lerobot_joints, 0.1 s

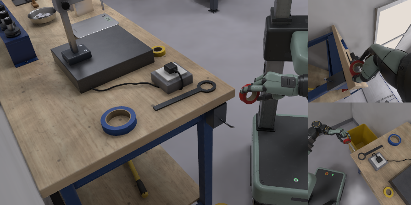R joints 11 89 15 15 -83 -84 60, 448 -304 953, -37 -70 -61, 33 -72 62, 36, tips 15 11 124, 15 80 125, 6 44 63, -11 43 56. Torso joints 511. Camera 1287 -355 1606, -74 -23 -63, -22 97 -11
{"j1.pos": 11.2, "j2.pos": 89.5, "j3.pos": 15.5, "j4.pos": 15.5, "j5.pos": -83.1, "j6.pos": -84.2, "j7.pos": 59.9, "grip.pos": 38, "thumb_x.pos": 14.8, "thumb_y.pos": 10.6, "thumb_z.pos": 124.4, "index_x.pos": 15.3, "index_y.pos": 79.5, "index_z.pos": 125.3, "middle_x.pos": 6.1, "middle_y.pos": 44.5, "middle_z.pos": 62.8, "ring_x.pos": -10.7, "ring_y.pos": 42.9, "ring_z.pos": 55.7, "t1.pos": 510.9}

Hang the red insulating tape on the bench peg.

{"j1.pos": 9.6, "j2.pos": 84.2, "j3.pos": 12.1, "j4.pos": 12.1, "j5.pos": -83.9, "j6.pos": -79.3, "j7.pos": 55.5, "grip.pos": 22, "thumb_x.pos": 16.0, "thumb_y.pos": 33.3, "thumb_z.pos": 121.4, "index_x.pos": 17.2, "index_y.pos": 59.2, "index_z.pos": 121.4, "middle_x.pos": 6.1, "middle_y.pos": 44.5, "middle_z.pos": 62.7, "ring_x.pos": -10.8, "ring_y.pos": 42.9, "ring_z.pos": 55.6, "t1.pos": 510.9}
